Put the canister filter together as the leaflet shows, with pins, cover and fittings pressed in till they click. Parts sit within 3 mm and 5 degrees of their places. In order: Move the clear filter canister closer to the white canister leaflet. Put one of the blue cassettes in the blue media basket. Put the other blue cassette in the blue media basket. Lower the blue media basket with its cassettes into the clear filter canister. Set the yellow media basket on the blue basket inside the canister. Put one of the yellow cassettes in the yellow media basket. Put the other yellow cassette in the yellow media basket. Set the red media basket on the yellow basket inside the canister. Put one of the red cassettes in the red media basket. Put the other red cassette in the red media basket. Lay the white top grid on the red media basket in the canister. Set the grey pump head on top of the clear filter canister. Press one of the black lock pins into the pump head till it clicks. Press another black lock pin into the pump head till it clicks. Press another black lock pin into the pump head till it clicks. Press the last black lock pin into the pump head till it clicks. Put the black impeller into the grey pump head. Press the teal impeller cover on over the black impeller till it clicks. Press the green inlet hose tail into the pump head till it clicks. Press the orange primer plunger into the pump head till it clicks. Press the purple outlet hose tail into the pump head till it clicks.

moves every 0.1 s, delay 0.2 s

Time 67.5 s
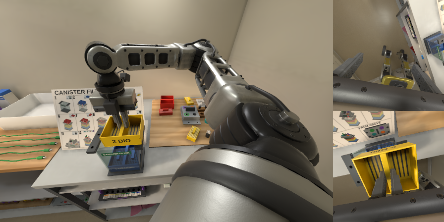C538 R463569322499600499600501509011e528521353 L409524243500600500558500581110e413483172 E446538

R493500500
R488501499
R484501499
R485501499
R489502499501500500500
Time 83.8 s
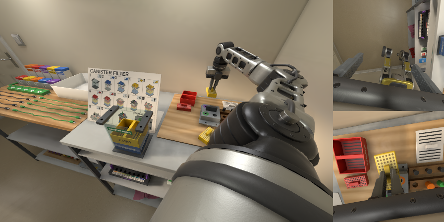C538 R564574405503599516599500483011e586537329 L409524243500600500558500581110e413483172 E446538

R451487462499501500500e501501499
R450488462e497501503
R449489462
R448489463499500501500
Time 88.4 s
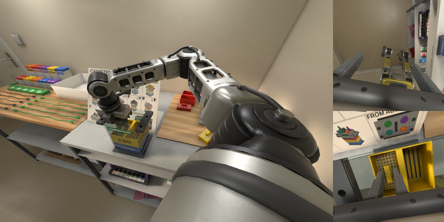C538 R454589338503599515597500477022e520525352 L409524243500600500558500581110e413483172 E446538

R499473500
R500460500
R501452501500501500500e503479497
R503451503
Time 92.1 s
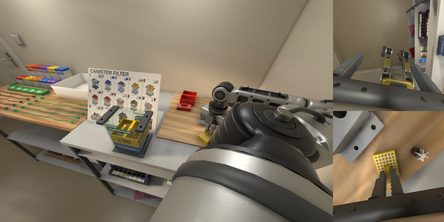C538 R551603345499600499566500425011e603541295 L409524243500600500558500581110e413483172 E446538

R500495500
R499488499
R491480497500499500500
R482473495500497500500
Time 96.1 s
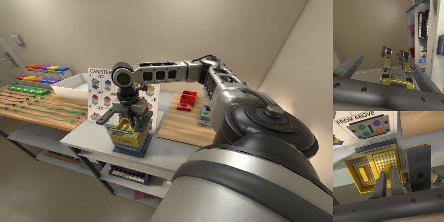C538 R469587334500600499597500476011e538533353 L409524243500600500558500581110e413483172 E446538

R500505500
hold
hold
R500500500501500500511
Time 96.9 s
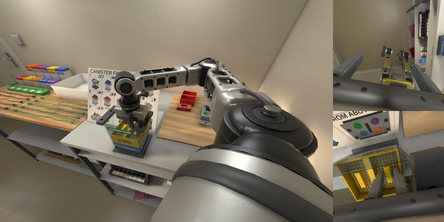C538 R469590334500600500597500476022e538534353 L409525243500600500558500581110e413483172 E446538

R500491500
R500479500
R500465500
R500458500
R500458500
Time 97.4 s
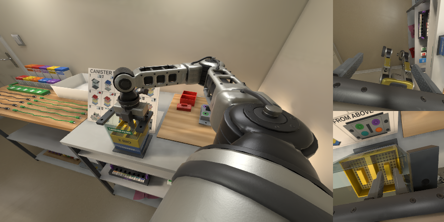C538 R469583334500600500597500476022e538532353 L409525243500600500558500581110e413483172 E446538

R505466504500498500500
R514476511500496500500
R525486522500492499526
R536493532501486499500
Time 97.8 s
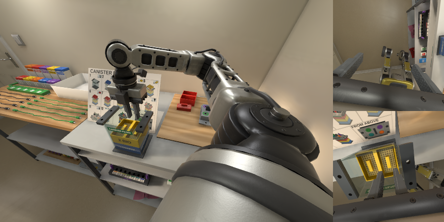C538 R471567335499600500598501478022e540528353 L409525243500600500558500581110e413483172 E446538

R543499538502481499500
R545504540503478500500
R544507540503478500500
R543508541503478499500
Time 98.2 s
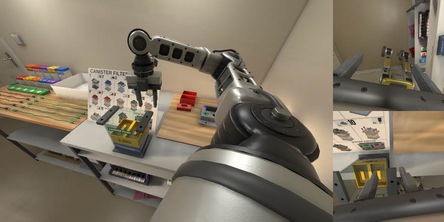C538 R487564350500600502600500501048e559530348 L409525243500600500558500581110e413483172 E446538

R542508542503477499500
R542510543502477500500
R541511543502478500500e524504484
R540512544503478500500e517504488
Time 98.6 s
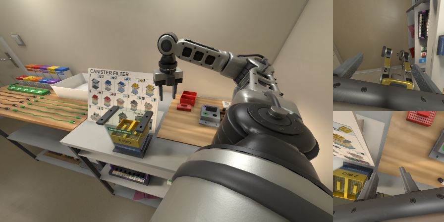C538 R506568368499600506594499534048e574531340 L409525243500600500558500581110e413483172 E446538

R537512545503477501500e512503492
R535513547502477501500e505501496
R532515549503477501500e498500502
R528516550503477501500
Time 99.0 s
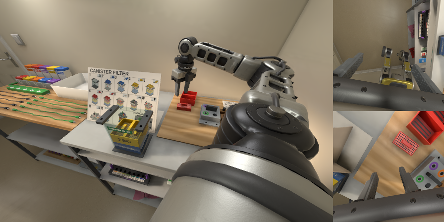C538 R523572388495600508577499563048e579532337 L409524243500600500558500581110e413482172 E446538

R524518549502478501500
R519520547502480502500
R513521544502481502500
R508523537502484501500e464501520
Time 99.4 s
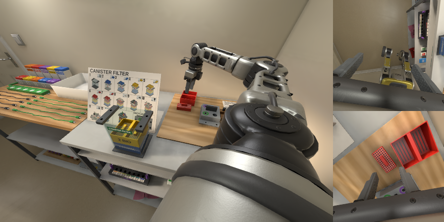C538 R536580410490599508553499585048e571532342 L409524243500600500558500581110e413483172 E446538

R503525530502488501500e461501519 Le500497500
R500522519501492500500
R498516510501496500500
R498509503
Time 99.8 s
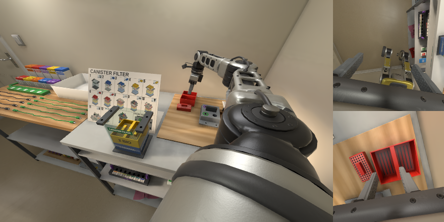C538 R540591424486599507534498594048e556534349 L409525243500600500558500581110e413483172 E446538

hold
hold
hold
hold
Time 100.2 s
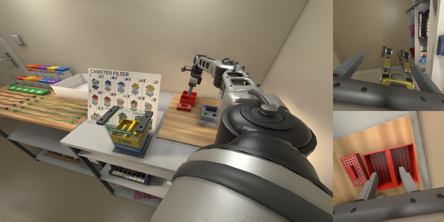C538 R540594426486599507531498595048e554535350 L409525243500600500558500581110e413483172 E446538

R499504500
R499507500
R499511500
R499514500
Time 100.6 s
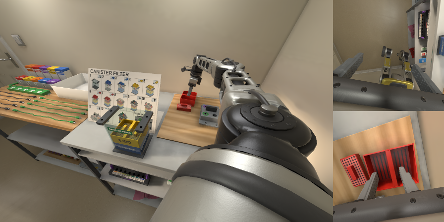C538 R539595426486599507531498595048e554535350 L409525243500600500558500581110e413483172 E446538

R499513500
R499509500500500500460
R500504500500500500460
R500501500500500500473
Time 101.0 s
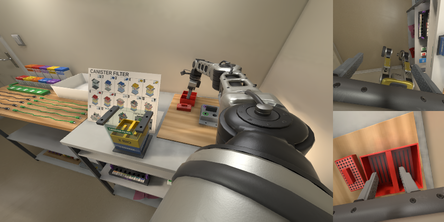C538 R539601426486599507531498595043e552537350 L409525243500600500558500581110e413483172 E446538

R500500500
R500499500
R500493500
R500484500
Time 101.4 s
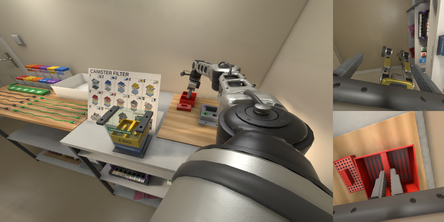C538 R539601426486599507531498595011e552537350 L409525243500600500558500581110e413483172 E446538

R501470500
R500458499500501500500
R498450491500505500500
R497448482500509500500
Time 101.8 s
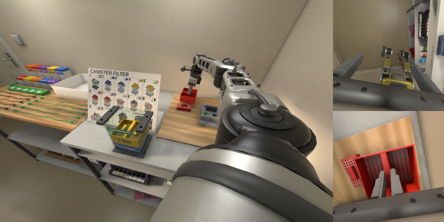C538 R539589425486599507532498595011e555533350 L409525243500600500558500581110e413483172 E446538

R496456472500513500500
R493468465499515500500
R490474460499517501500
R486476452499519501500e528508481
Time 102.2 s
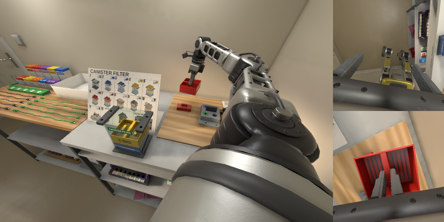C538 R537570414488599510549497587011e569531343 L409525243500600500558500581110e413483172 E446538

R483479446499520501500e523510483 Le500503500
R480483444499520501500e516509485
R476487444498521501500
R473490445498521500500
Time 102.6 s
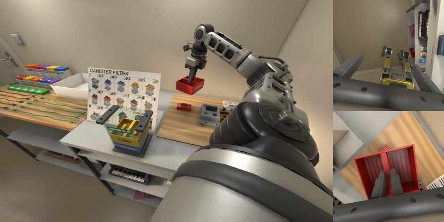C538 R530559392490599514573497569011e580534335 L409524243500600500558500581110e413483172 E446538

R469491447498521500500
R464492449498520501500
R460494452499520501500
R457495455499521501500
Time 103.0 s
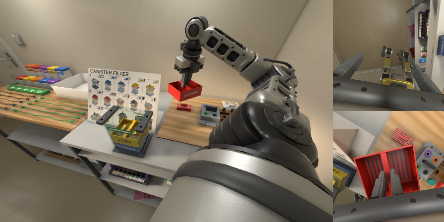C538 R517555369495599516591498542011e580534336 L409524243500600500558500581110e413483172 E446538

R453496458498521501500
R450497461498520501500
R448499464499520500500e447481525
R446501466499521500500e441477520
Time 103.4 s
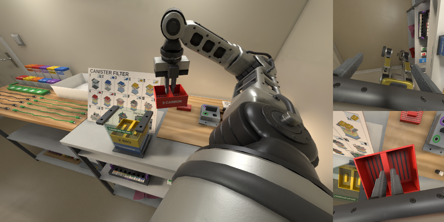C538 R498553351499599517599500511011e564528346 L409524243500600500558500581110e413483172 E446538

R448502470499520501500
R452503475499516501500
R461506481499511501500e458486503
R475508488499506501500e476489500
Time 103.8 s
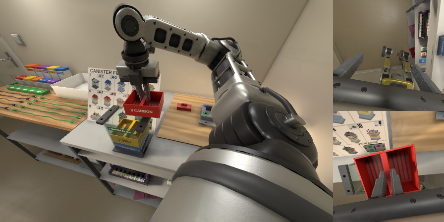C538 R474554337504599516598500481011e539519352 L409524243500600500558500581110e413483172 E446538

R488506494
R496503498
R498501500500500500500
R499500500
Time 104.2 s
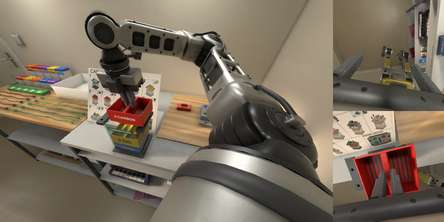C538 R469556334503599515597500477011e533517352 L409525243500600500558500581110e413483172 E446538

hold
R499499500
R496500501
R492501502499500499500
R487502503
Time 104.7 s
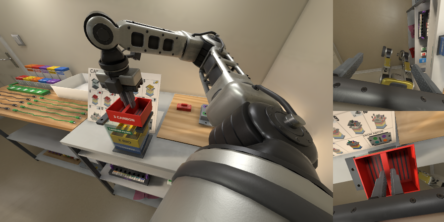C538 R468556334503599515597500477011e531517352 L409525243500600500558500581110e413483172 E446538

R485502503499500499500
R487501503
R491503502
R496508501
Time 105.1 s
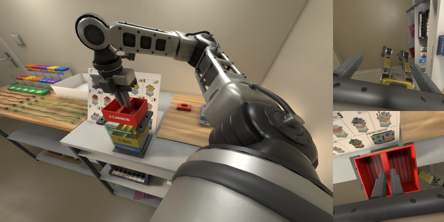C538 R462557336505599514597498477011e526517352 L409525243500600500558500581110e413483172 E446538

R500514500
R501520500
R500526500
R500532500
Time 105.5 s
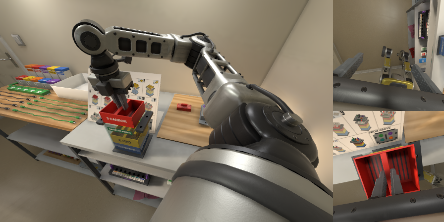C538 R461562336505599514597498477011e526519352 L409525243500600500558500581110e413483172 E446538

R500531500e501508501
R500522500
R500511500
R501505499
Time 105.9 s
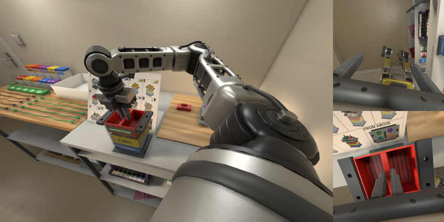C538 R461575336505599514597498477011e526523353 L409524243500600500558500581110e413483172 E446538

hold
hold
R500500500
R500500500499500500511
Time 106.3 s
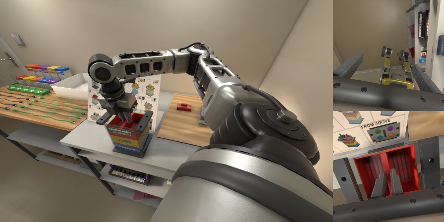C538 R461577336505599514597498477011e526523353 L409524243500600500558500581110e413483172 E446538

hold
hold
hold
R500498500
R500492500
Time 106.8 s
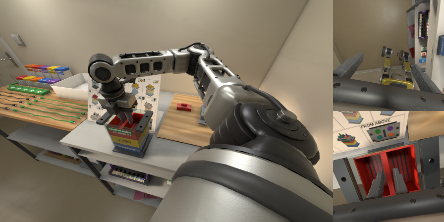C538 R461577336505599513597498477022e526523353 L409524243500600500558500581110e413483172 E446538

R500485500
R499479500
R499479500500502500500
R500486500500506500500
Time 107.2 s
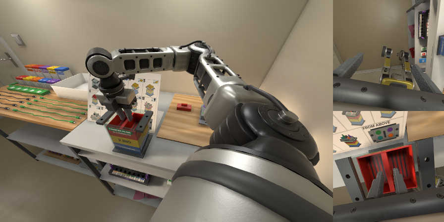C538 R461571336505599513597498477022e526521353 L409524243500600500558500581110e413483172 E446538

R501491500500511500500
R501492500500517500500
R500492500500518500500
R500493500500516500500
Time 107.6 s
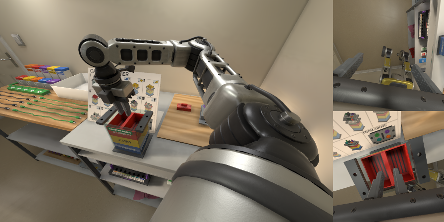C538 R461565336507599512592498461022e525519352 L409524243500600500558500581110e413483172 E446538

R500495500501513500500
R501497500500511500500
R501498499500510500500
R500498500500508500500
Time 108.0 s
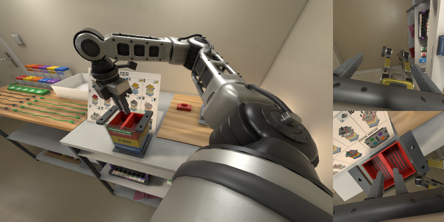C538 R462563336510599511581498441022e524518352 L409524243500600500558500581110e413483172 E446538

R500499500500505500500
hold
hold
R500500500
